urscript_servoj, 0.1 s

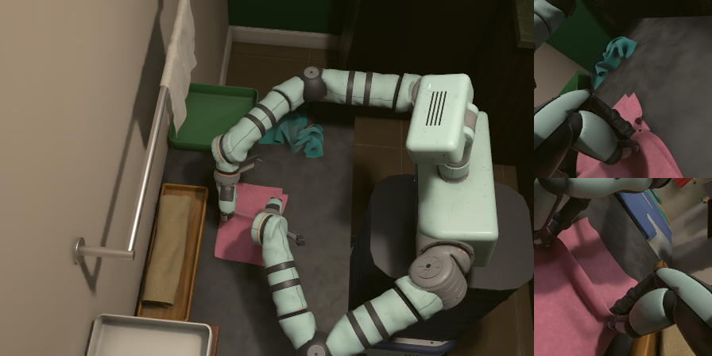R joints 91 31 -67 68 123 -69 -25, 583 43 35, 7 2 -100, -2 100 2, 0, tips 12 29 105, 18 40 105, 4 40 106. L joints 68 49 -48 110 110 -77 -1, 462 41 34, 3 -5 -100, -2 100 -5, 0, tips 12 -27 104, 18 -38 104, 4 -39 105. Torso joints 182. Base. Camera 442 672 1471, 3 -46 -89, -100 -10 2
servoj([1.5841, 0.5426, -1.1732, 1.1869, 2.1533, -1.2036, -0.4408]) # right
rq_move(255) # right
set_thumb([0.012, 0.029, 0.105]) # right
set_index([0.018, 0.040, 0.105]) # right
set_middle([0.004, 0.040, 0.106]) # right
servoj([1.1799, 0.8522, -0.8371, 1.9193, 1.9204, -1.3497, -0.0129]) # left
rq_move(255) # left
set_thumb([0.012, -0.027, 0.104]) # left
set_index([0.018, -0.038, 0.104]) # left
set_middle([0.004, -0.039, 0.105]) # left
set_torso([0.182])
set_base([0.000, 0.000, 0.0000])

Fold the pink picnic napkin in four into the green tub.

servoj([1.6075, 0.5558, -1.1886, 1.1949, 2.1750, -1.1965, -0.4410]) # right
set_thumb([0.014, 0.050, 0.097]) # right
set_index([0.016, 0.028, 0.099]) # right
set_middle([0.004, 0.033, 0.102]) # right
servoj([1.2027, 0.8596, -0.8344, 1.9228, 1.9409, -1.3604, 0.0022]) # left
set_thumb([0.014, -0.043, 0.099]) # left
set_index([0.016, -0.028, 0.099]) # left
set_middle([0.004, -0.033, 0.102]) # left
